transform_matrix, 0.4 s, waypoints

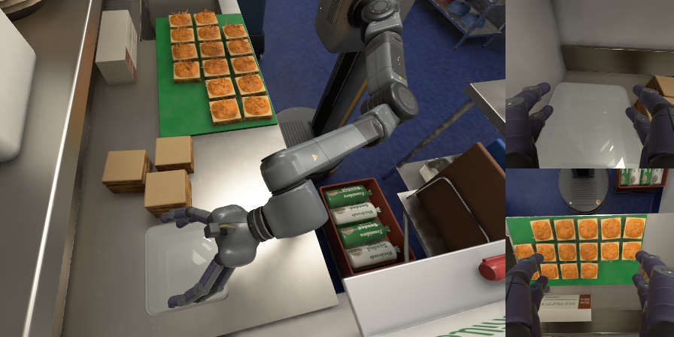R 531 56 372, 0 0 -100, 0 100 0, 151, tips 22 -87 176, 22 87 176, -22 87 176, -22 -87 176. L 766 823 206, 86 4 -52, 5 -100 0, 140, tips 22 83 177, 22 -77 177, -22 -76 177, -22 77 176. Camera 669 932 731, -15 -47 -87, -98 21 6
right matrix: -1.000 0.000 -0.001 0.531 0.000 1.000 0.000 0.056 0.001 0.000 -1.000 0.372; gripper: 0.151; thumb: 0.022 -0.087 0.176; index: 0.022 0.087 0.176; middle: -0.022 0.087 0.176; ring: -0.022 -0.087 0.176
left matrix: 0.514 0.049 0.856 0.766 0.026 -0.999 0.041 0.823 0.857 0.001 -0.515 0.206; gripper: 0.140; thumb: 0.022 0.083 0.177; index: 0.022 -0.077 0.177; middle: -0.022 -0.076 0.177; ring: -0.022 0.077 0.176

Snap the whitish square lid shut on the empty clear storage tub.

left matrix: 0.512 0.047 0.857 0.766 0.025 -0.999 0.040 0.823 0.858 0.001 -0.513 0.198; gripper: 0.136; thumb: 0.022 0.079 0.176; index: 0.022 -0.078 0.176; middle: -0.022 -0.079 0.176; ring: -0.022 0.079 0.176
